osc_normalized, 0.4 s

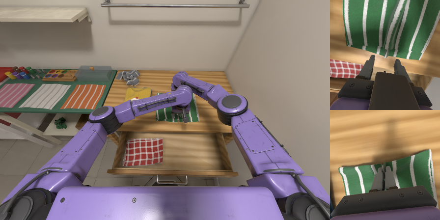R 718 -88 837, 35 0 -94, 1 -100 0, 9. L 499 -82 874, 12 0 -99, 0 -100 0, 57. Base. Head 0 54. Camera 123 0 1460, 58 0 -81, 0 -100 0

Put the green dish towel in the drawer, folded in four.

[0.009, -0.005, 0.000, 0.083, 0.014, 0.015, 0.89, 0.128, -0.008, -0.029, 0.000, -0.180, 0.001, -0.21, 0.000, 0.000, 0.000, 0.000, 0.000]
